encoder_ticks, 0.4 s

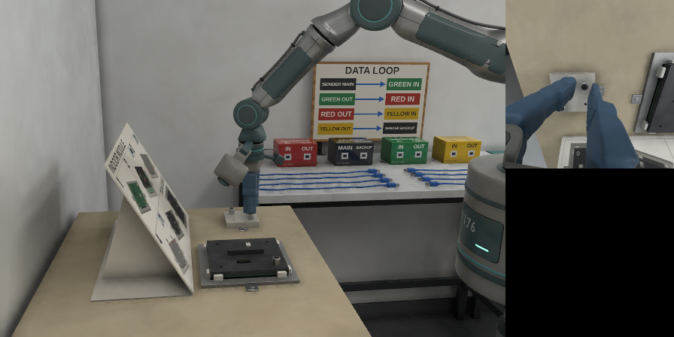R joints 26 60 78 0 42 -8, 620 -288 51, 0 0 -100, 32 95 0, 24. Torso joints 258. Base. Camera 822 932 498, -16 -95 -27, -99 16 2
2345,2732,2931,2051,2527,1960,24,258,0,0,2048

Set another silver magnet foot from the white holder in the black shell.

2349,2756,2922,2051,2510,1957,24,258,0,0,2048
